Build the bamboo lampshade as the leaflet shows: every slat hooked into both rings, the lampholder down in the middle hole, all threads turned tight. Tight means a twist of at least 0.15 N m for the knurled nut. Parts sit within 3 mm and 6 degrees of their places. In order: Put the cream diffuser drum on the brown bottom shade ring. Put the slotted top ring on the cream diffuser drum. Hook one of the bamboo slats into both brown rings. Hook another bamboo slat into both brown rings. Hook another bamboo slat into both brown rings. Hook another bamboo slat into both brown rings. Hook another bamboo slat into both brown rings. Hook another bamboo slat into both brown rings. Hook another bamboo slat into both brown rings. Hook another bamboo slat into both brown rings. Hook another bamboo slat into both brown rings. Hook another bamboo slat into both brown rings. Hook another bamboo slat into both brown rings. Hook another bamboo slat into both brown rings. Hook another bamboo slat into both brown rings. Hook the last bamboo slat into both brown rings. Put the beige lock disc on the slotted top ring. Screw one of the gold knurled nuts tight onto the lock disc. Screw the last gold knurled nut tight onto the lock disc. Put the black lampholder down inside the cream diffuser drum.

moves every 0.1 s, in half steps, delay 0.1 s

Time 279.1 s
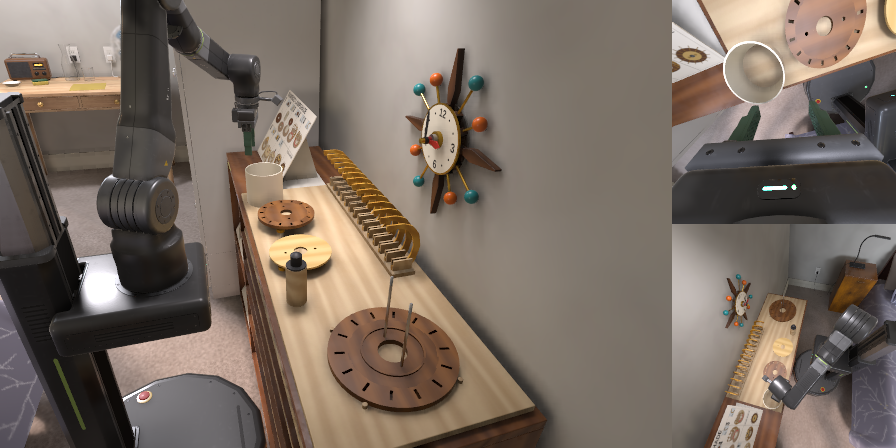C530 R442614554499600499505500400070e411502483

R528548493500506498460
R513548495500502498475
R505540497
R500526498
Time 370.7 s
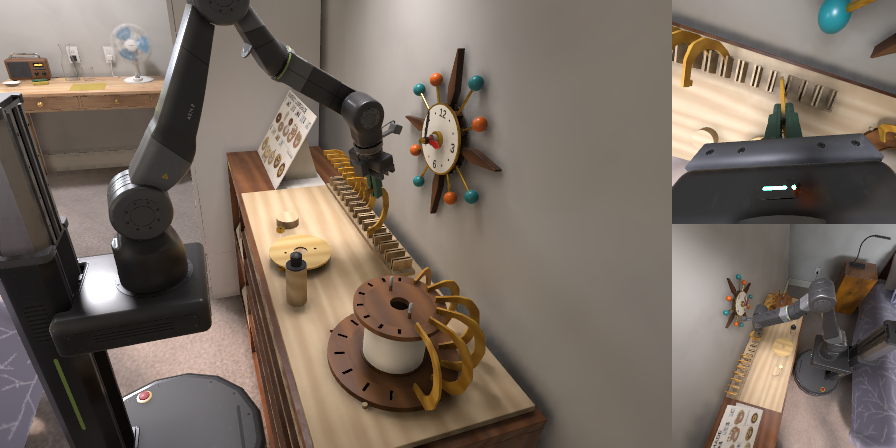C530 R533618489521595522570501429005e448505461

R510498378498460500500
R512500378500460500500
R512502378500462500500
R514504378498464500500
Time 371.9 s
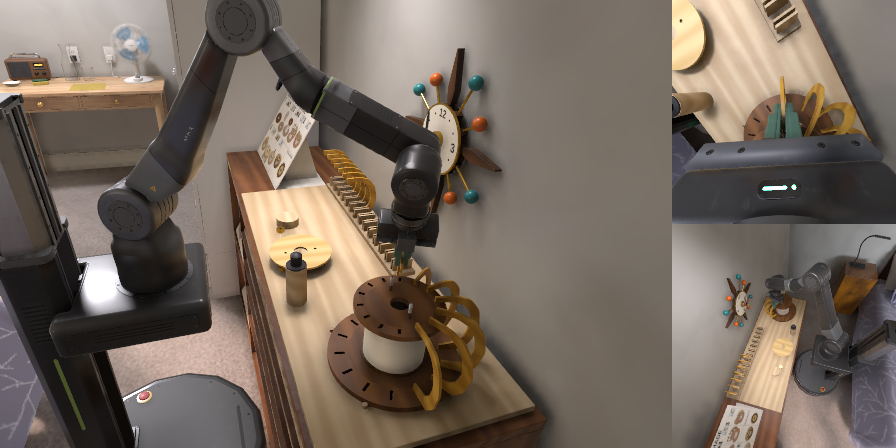C530 R539626428504595530599500486005e466514435

hold
hold
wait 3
R497498504
hold
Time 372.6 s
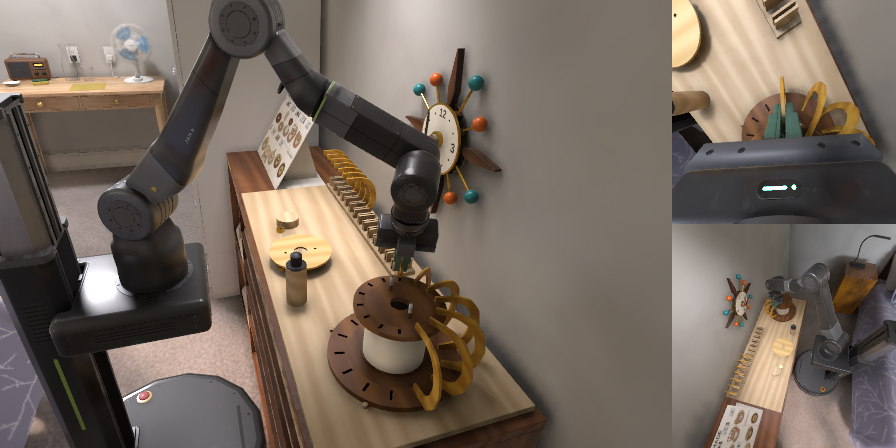C530 R539627428504596529599500486005e466515435

R495500503
hold
R498498502
hold
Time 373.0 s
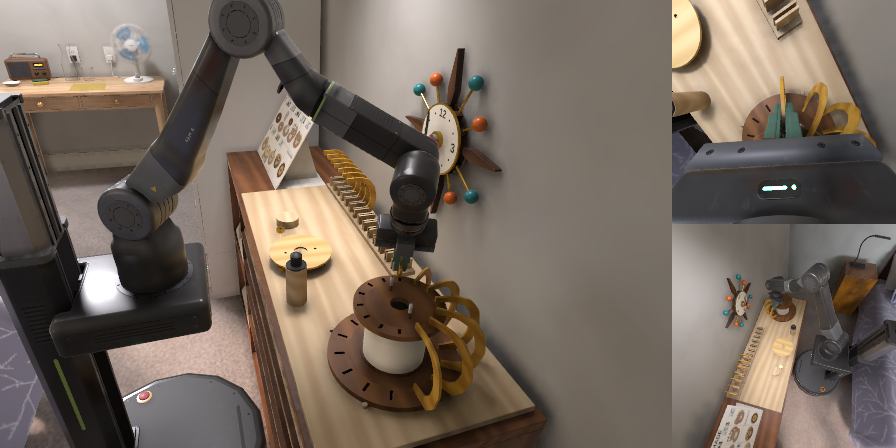C530 R539627429504596529599500486005e466514436

R498500502
R498502500
R498506500
R498506500
R498508502
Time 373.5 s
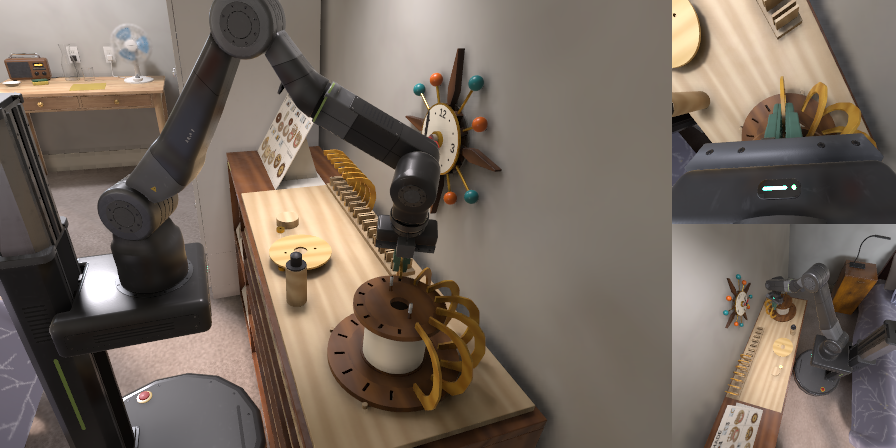C530 R539628428504596529599500486005e467515435

R498508502
R498508502
R498506502
R498506502
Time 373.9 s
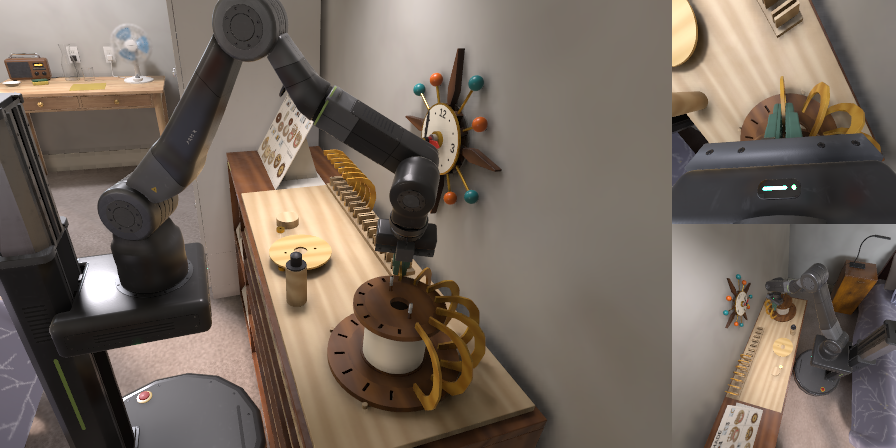C530 R539630428504596529599500486005e468516435

R498504502
hold
hold
R498498502
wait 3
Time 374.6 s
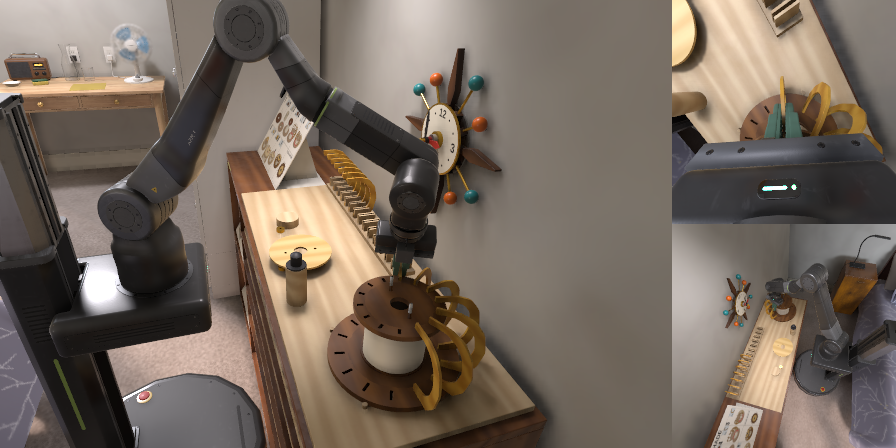C530 R539631429504596529599500486005e468516435

R498498500500500500515
hold
hold
hold
hold
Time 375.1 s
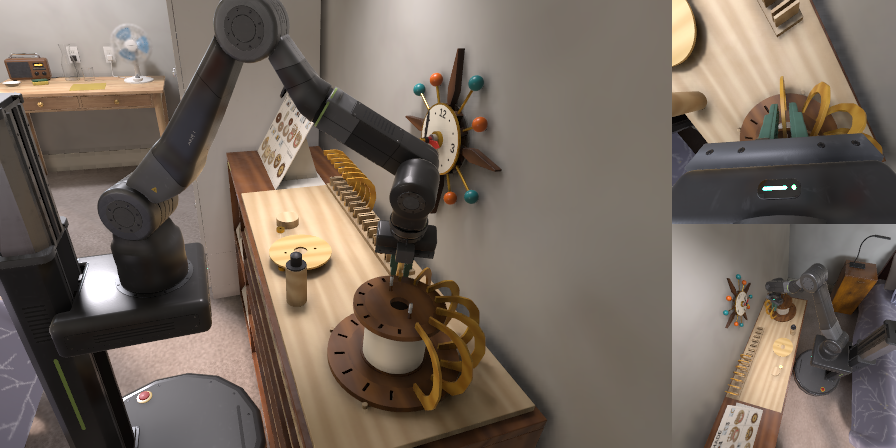C530 R539631428504596529599500486020e468516435

hold
R498496502
R498482502
R498460502
R497436505
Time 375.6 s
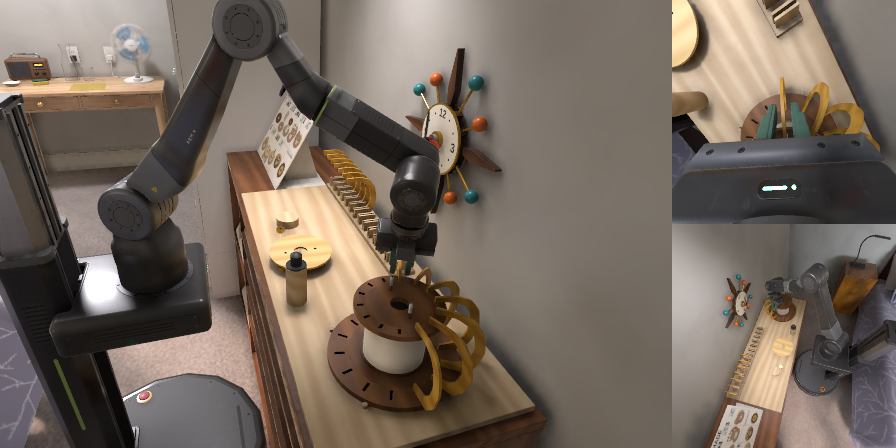C530 R539628428504596529599501486020e467515435

R495424515500504498503
R492436537500510498500
R490460561500516500500
R488482591500526502500
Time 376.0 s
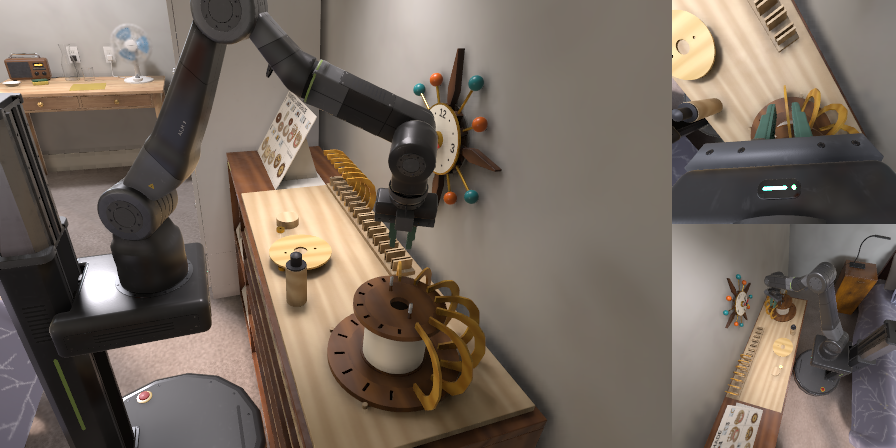C530 R538614436506596529598500479023e458509440

R486496611500532500500
R484500619500534500500
R482500619502534500500
R484498619502534498500
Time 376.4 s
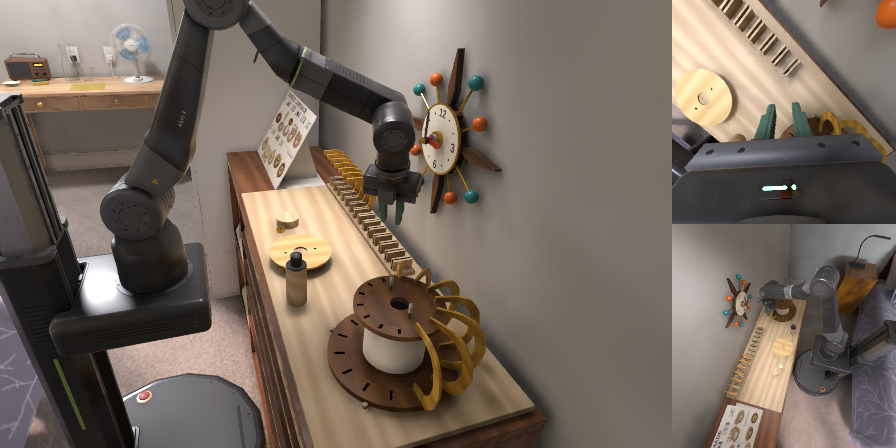C530 R536614458512596526591500458023e452506448

R484498619500534498500
R482498619500536500500
R482500619502536500500
R484500619502534500500
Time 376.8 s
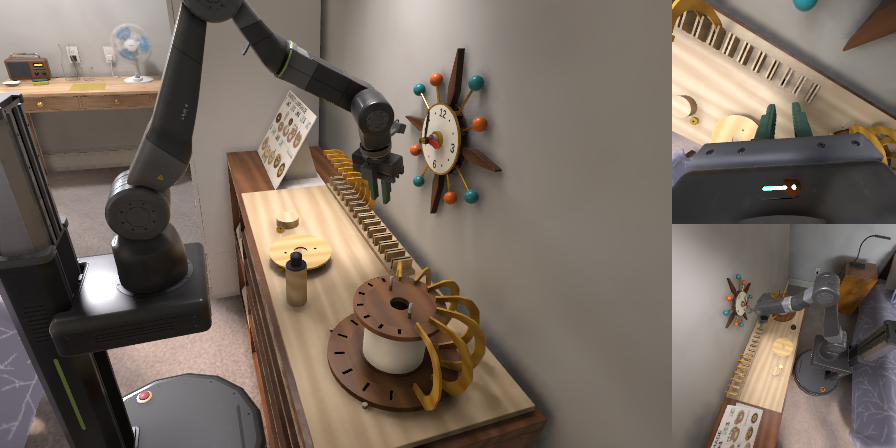C530 R532614484519596522577500436023e446504458

R484500617500534500500
R484498617500536500500
R483498617502536500500
R483500617502534500500
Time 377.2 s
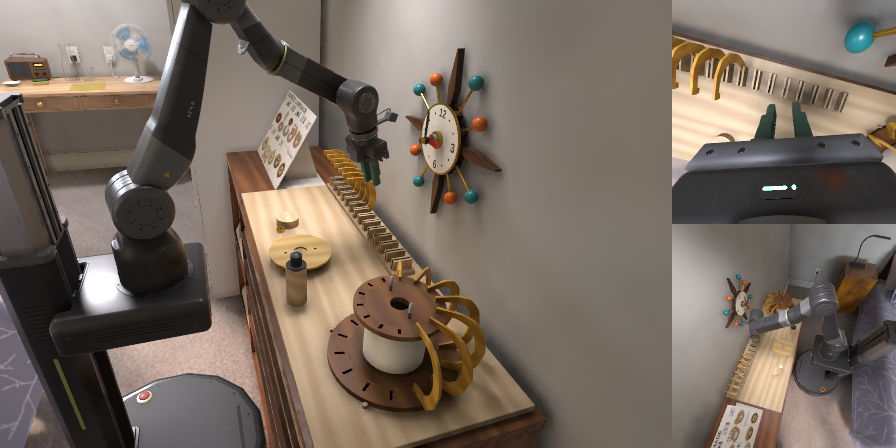C530 R529614510524596516558500418023e444505470

R483500613500534498500
R484504599500530498500
R488510579502524500500
R492528551502516500500
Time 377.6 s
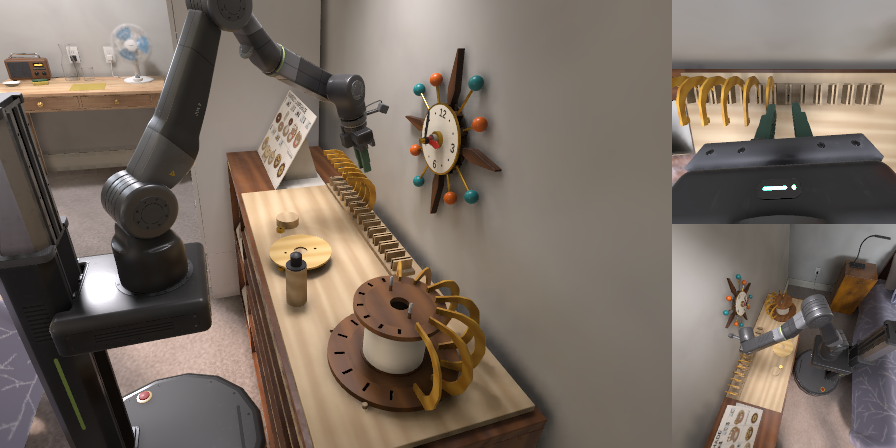C530 R526615533528596510537499407023e444510483

R494546529502510500500
R496556511
R498556502
R499542496
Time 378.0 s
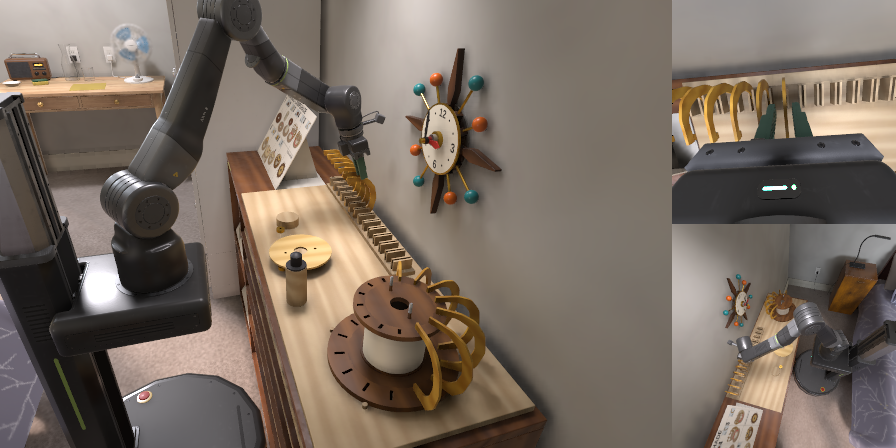C530 R525627539528596509531500405023e448516491

R501526496500500498477
R498512498
hold
hold
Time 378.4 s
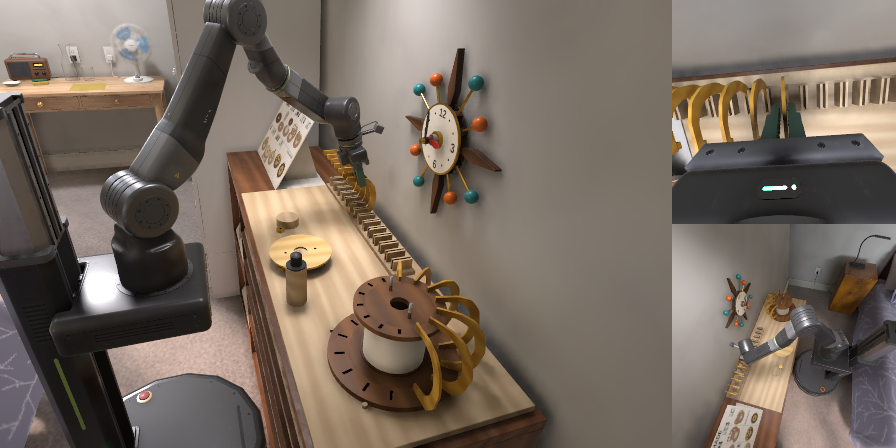C530 R525631539528596509531500405005e449517493

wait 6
R501498496
R501498494
hold
hold
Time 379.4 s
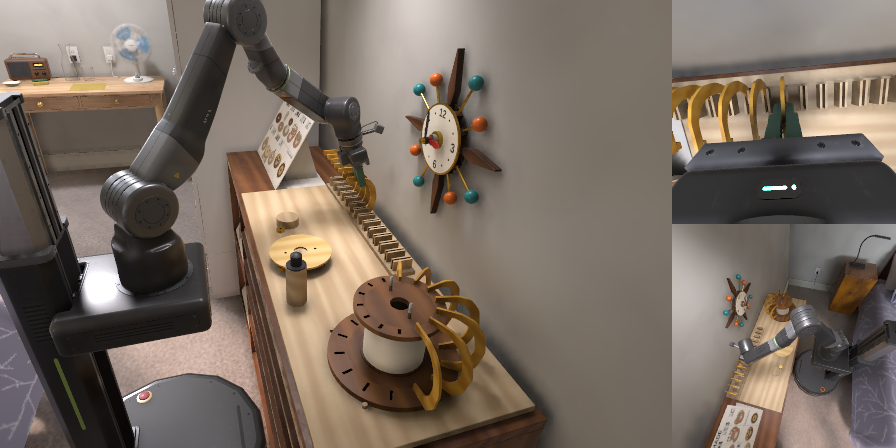C530 R525631539528596509531500405005e449517493

R498494498
R498478498
R498458498
R497438493500502500500
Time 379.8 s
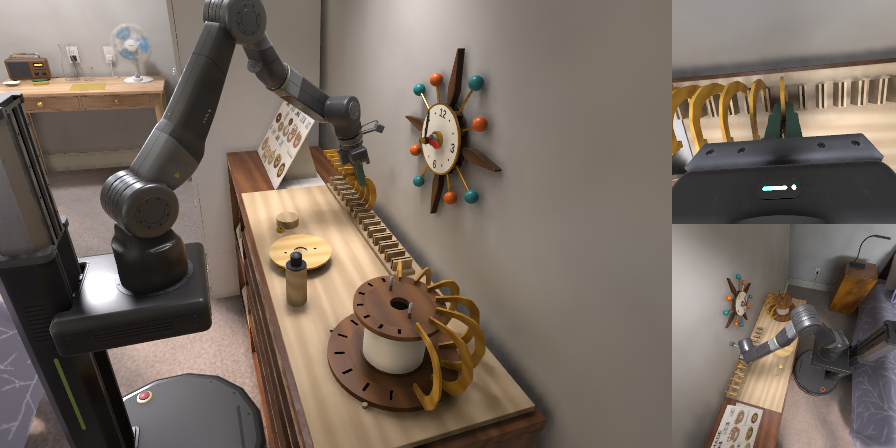C530 R526629539528595509531500405005e448517492

R495430485500506500500
R491444464500518500500
R484470438500534500500
R476492407500552500500
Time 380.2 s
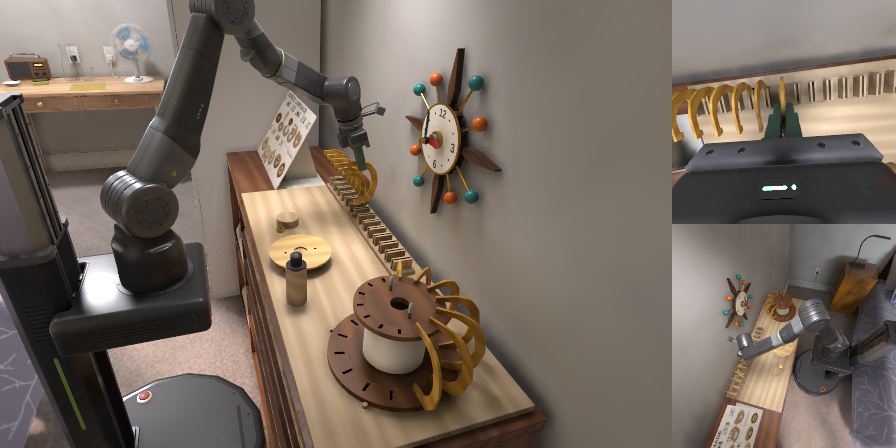C530 R525616535529595507524500403005e443511486

R470502384500566500500
R467504373500572500500
R465504370500572500500
R465506369500572500500
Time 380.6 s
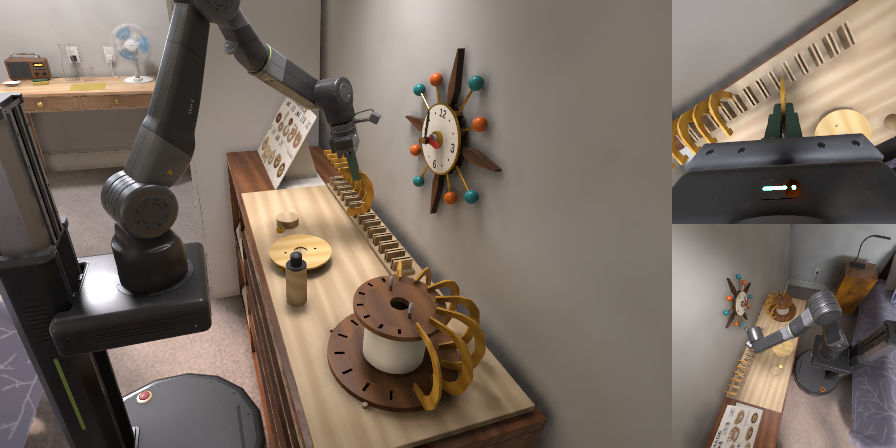C530 R519616512529596494479501402005e438505477

R467506369498570502500
R469504369498566502500
R471504370498562500500
R476504369500558500500
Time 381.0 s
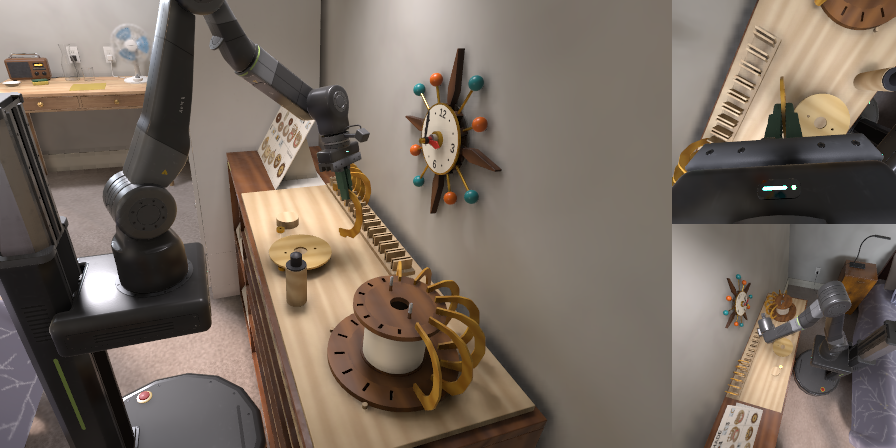C530 R512617484522596481433500426005e435501467

R481504370500556500500
R485502371498552502500
R487502371498548502500
R494502370498544500500
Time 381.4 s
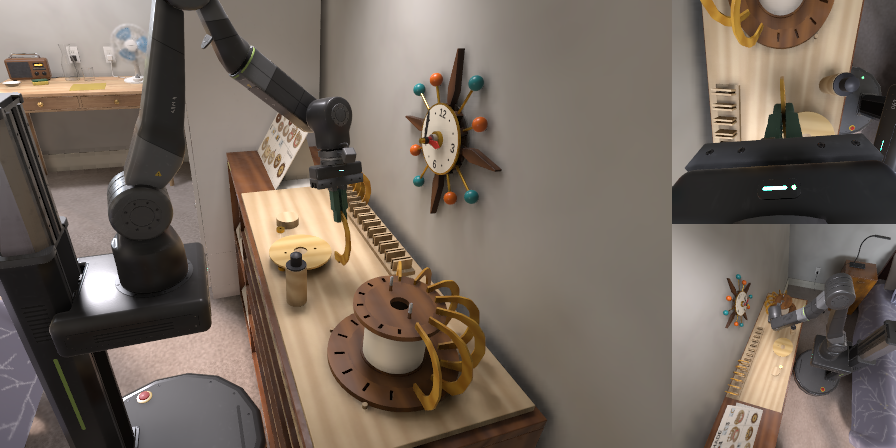C530 R508618456512596474409500459005e435500458

R498502371498538500500
R503502372498532500500
R508500371500528500500
R512500372500524500500
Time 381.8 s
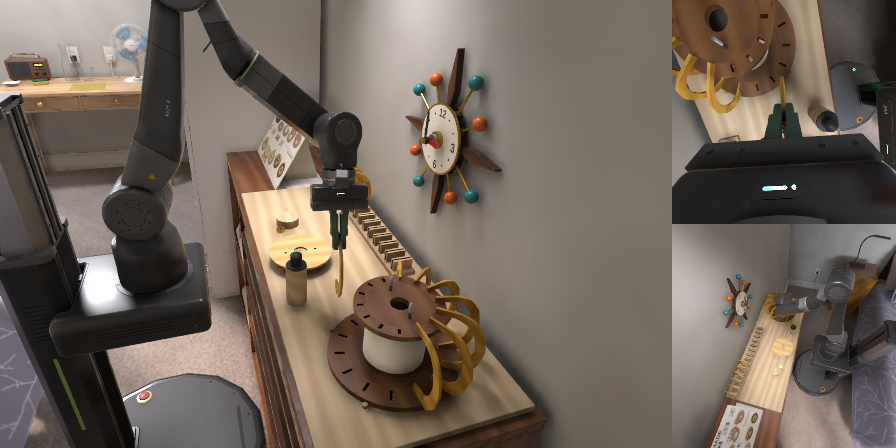C530 R507619428504596471401500488005e438500449

R518500373498520500500
R525498375498516500500
R531500376498512500500
R541504380498510500500
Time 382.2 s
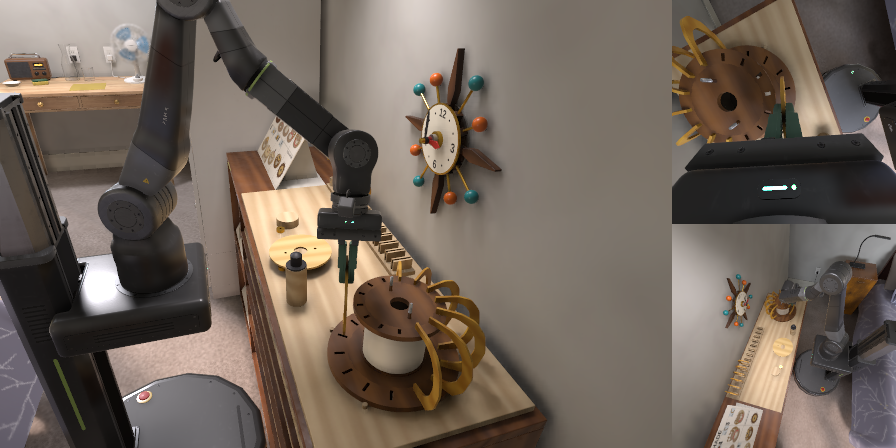C530 R512619398499596472400500505005e448504437

R553508388498510500500
R563510409498508500500
R566514434498504500500
R557518460498502500500
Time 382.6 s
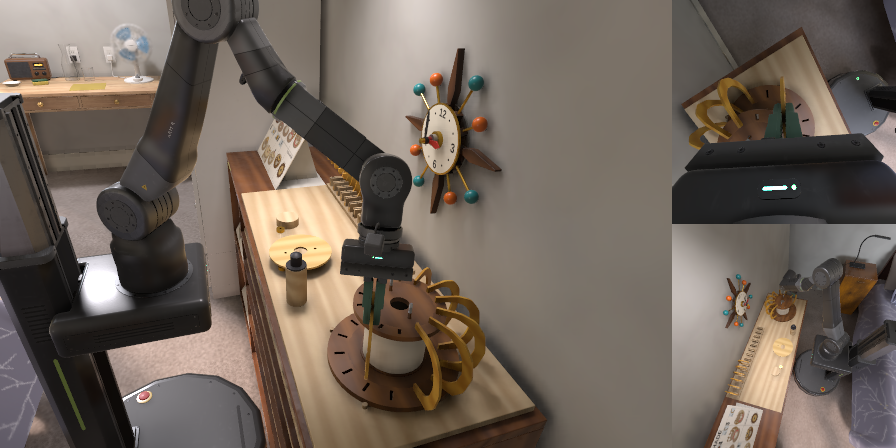C530 R522620377496596471401500512005e458510428

R541520480500502500500
R522522492
R506522499
R498514502
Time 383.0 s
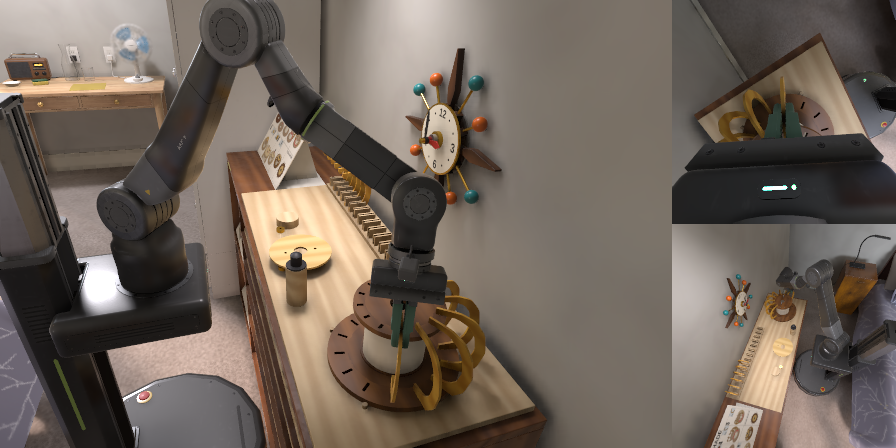C530 R531625371495596471401500514005e467517424

hold
hold
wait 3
R497498504
hold
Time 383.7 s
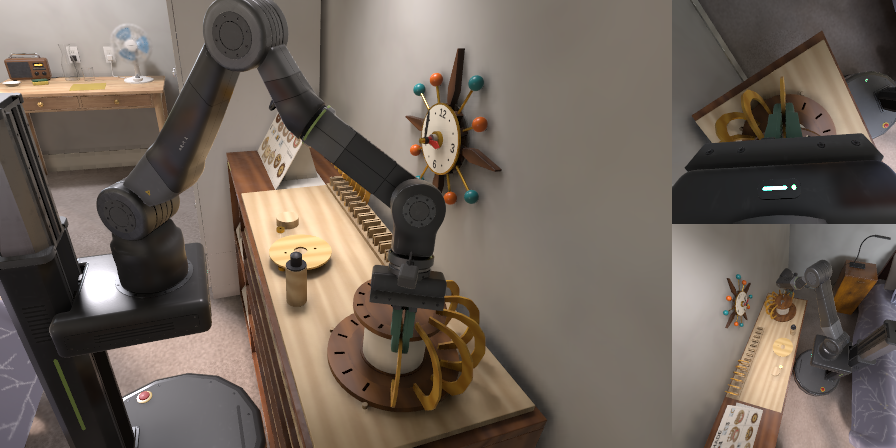C530 R531627371496596471401500514005e468517424

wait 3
R498500502
R498504502
R498506502
R498508502
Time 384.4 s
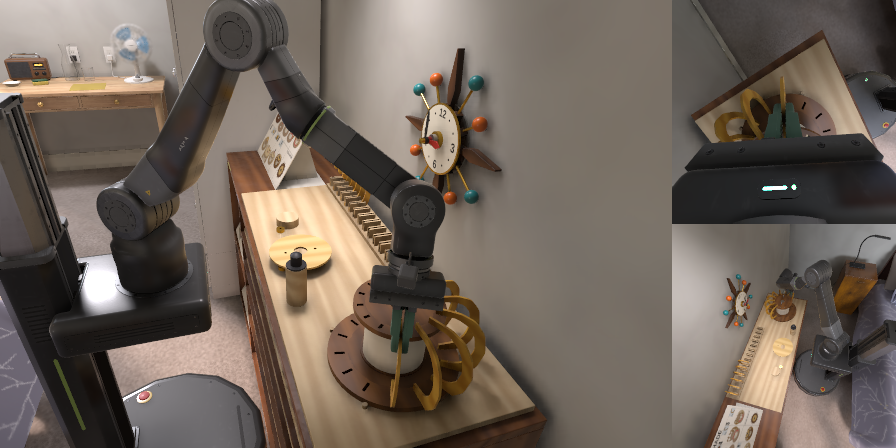C530 R531628372496596471401500514005e468518424

R498508502
R498508502
R498508502
R498506502
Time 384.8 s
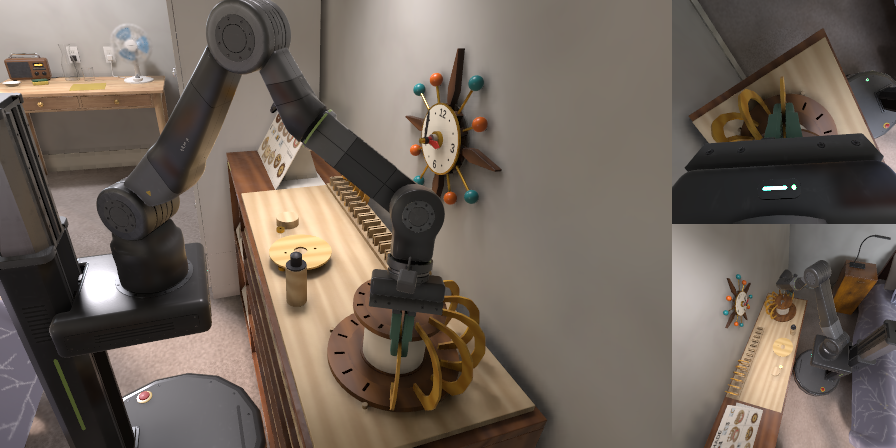C530 R531630372496596471401500514005e469518424

R498504502
R498502502
hold
hold
R498498502
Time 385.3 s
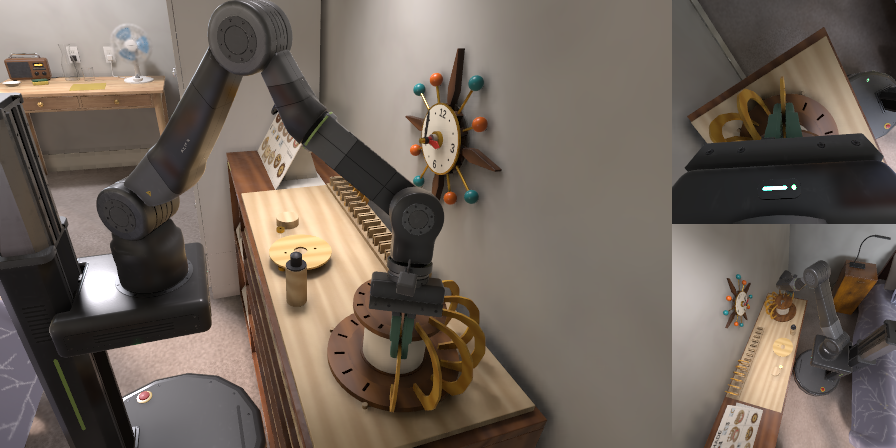C530 R531631372496596471401500514005e470519424

hold
hold
hold
R498498502500500500515
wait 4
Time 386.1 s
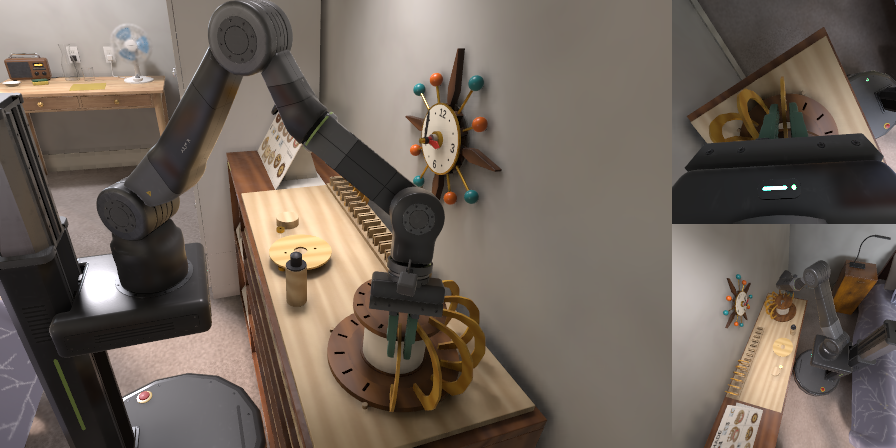C530 R531631372496596471401500514020e470519424

hold
R498492502
R498476502
R498452502
R496428507498498500500
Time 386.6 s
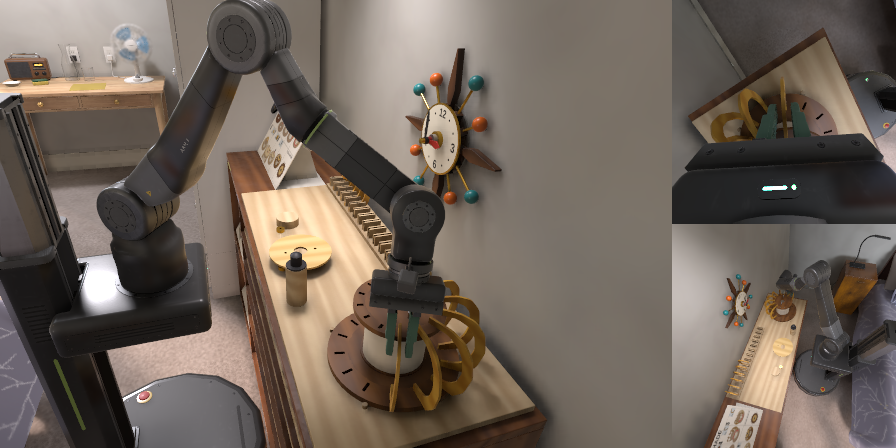C530 R531629372496596471401500514020e469518424

R496424522500492500503
R494444548500484500500
R495468575502476500500
R495486603502466500500
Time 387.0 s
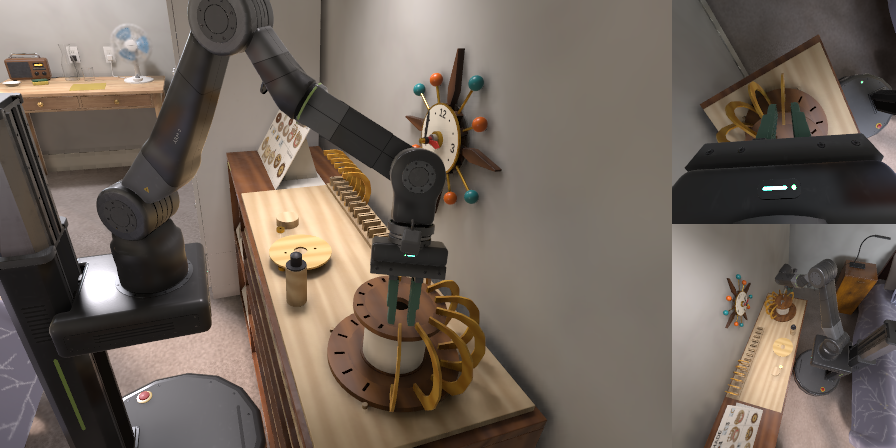C530 R531615377498596471400500507020e461512429

R494496621502460498500
R493500627502458498500
R493500627502458500500
R492500629502458500500
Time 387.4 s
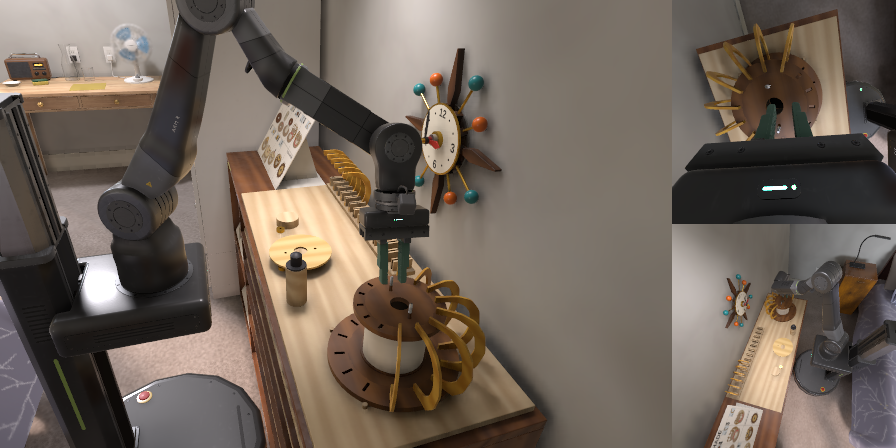C530 R530613401506596472402500479023e453506439

R492500629504458501500
R491498627504458503500
R493500627504458503500
R492500629504458501500
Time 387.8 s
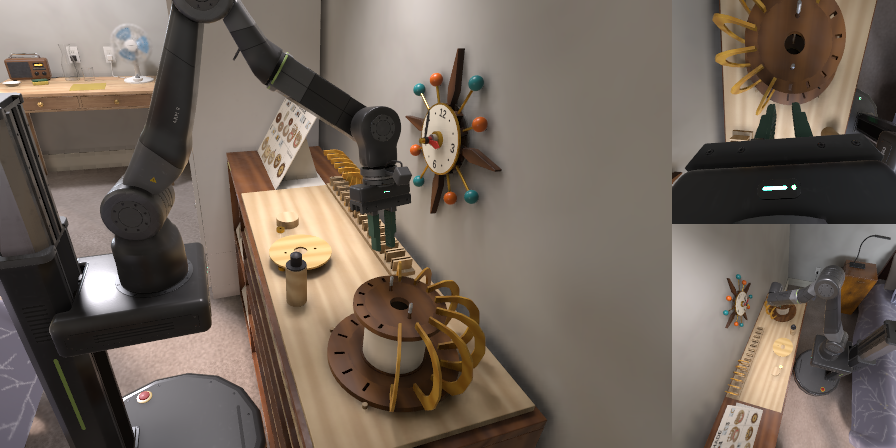C530 R529614429513596477414500450023e447503449

R492500629504458501500
R492500629502458500500
R492500629502458502500
R492500629504458503500
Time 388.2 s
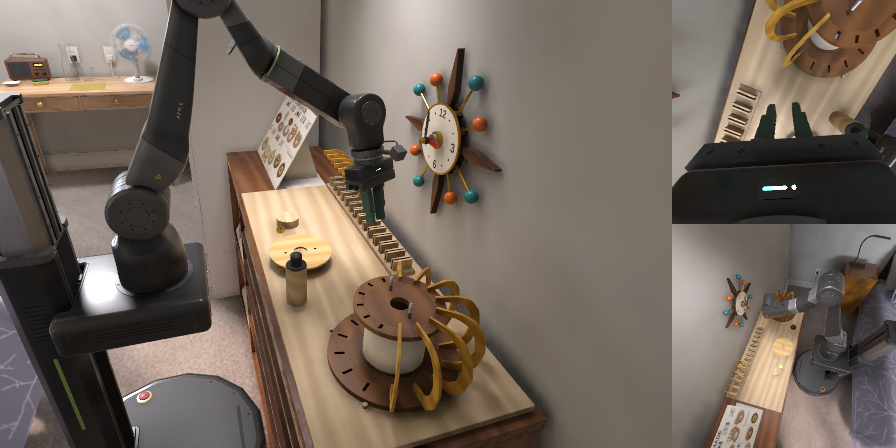C530 R527614457519597483434500425023e443502458

R492502629504458503500
R492500629504458503500
R492500629502458502500
R492500629502458500500
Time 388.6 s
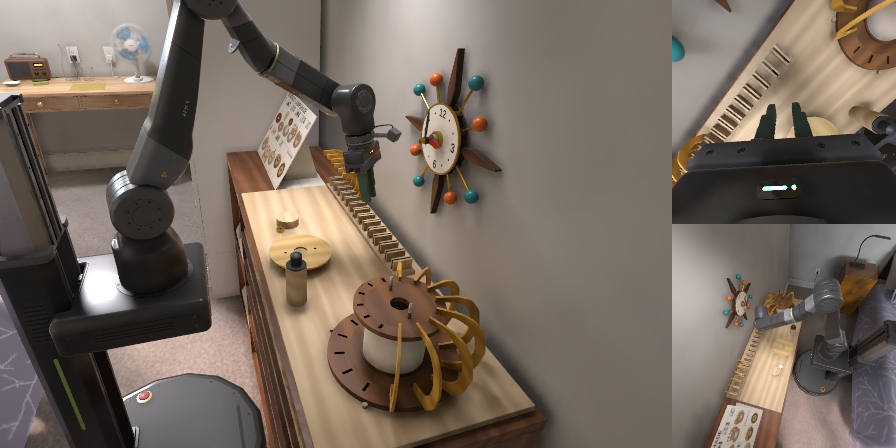C530 R526614485521597490460499408023e442504467

R492500629502458502500
R492500629504458503500
R492500629504458503500
R491500627502458502500
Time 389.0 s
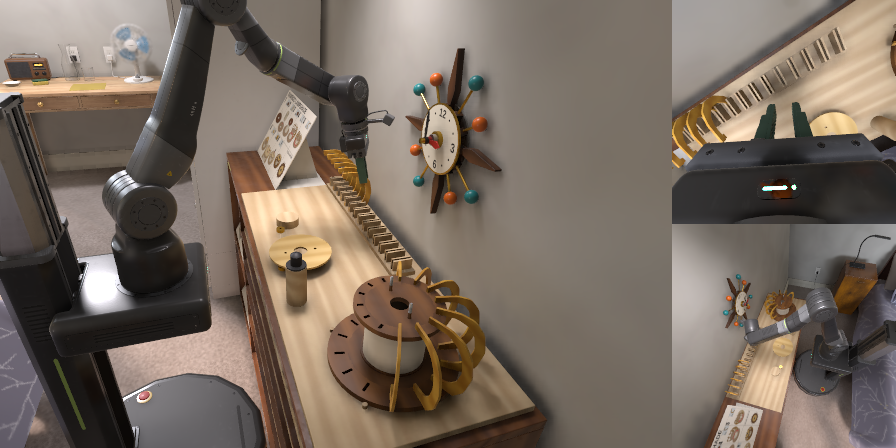C530 R524614513522598497491499400023e443507477

R492500621502458502500
R492502609502464502500
R493510586502472500500
R494530558500480500500
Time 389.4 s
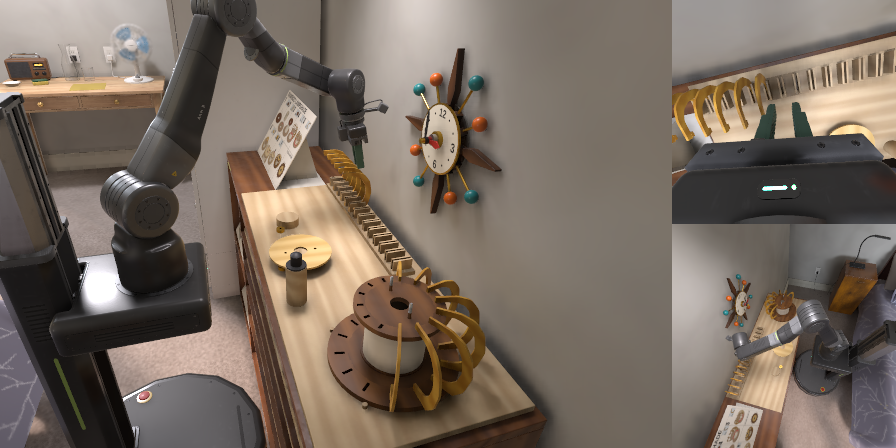C530 R522615540520598504521500402023e445513489

R498548532500488500500
R500558512502494500500
R500554502
R498542498
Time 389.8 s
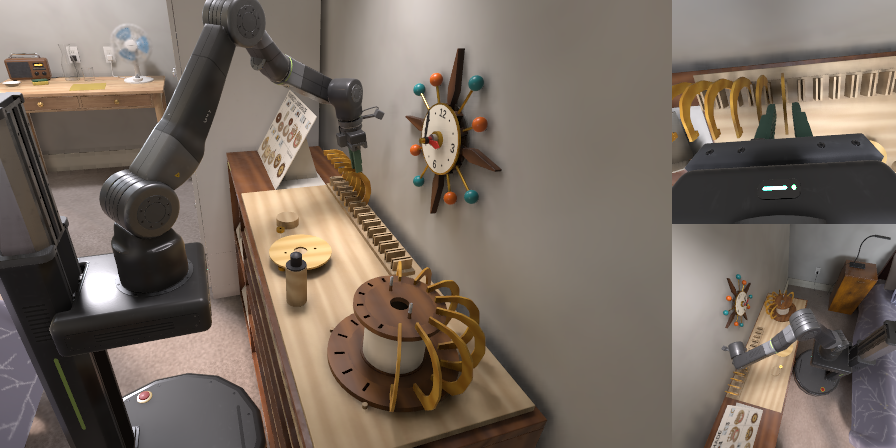C530 R522624549519598506531500405023e448519496

R498526498500500500477
hold
R498500498
hold
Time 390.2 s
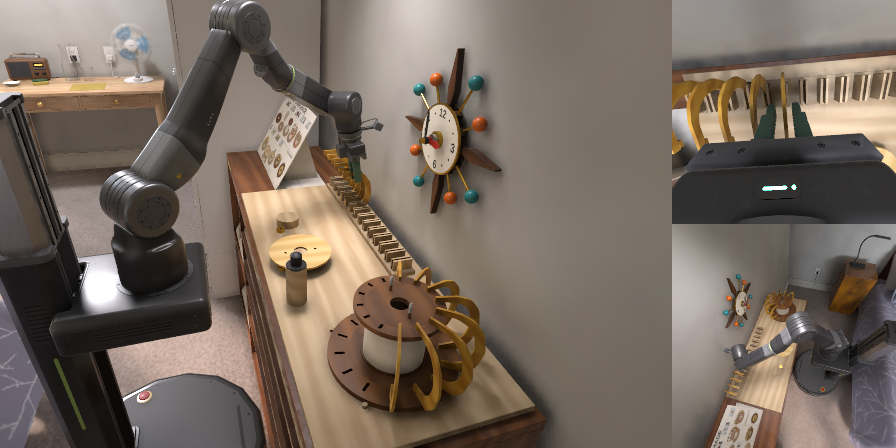C530 R522631549519598506531500405023e450521498

hold
hold
hold
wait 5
R499498494
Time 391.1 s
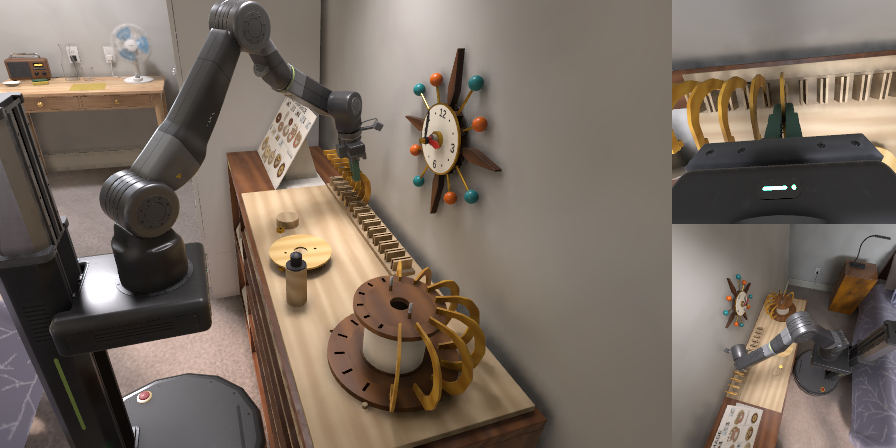C530 R522631549519598506531500405005e450521498

hold
hold
hold
R498478498
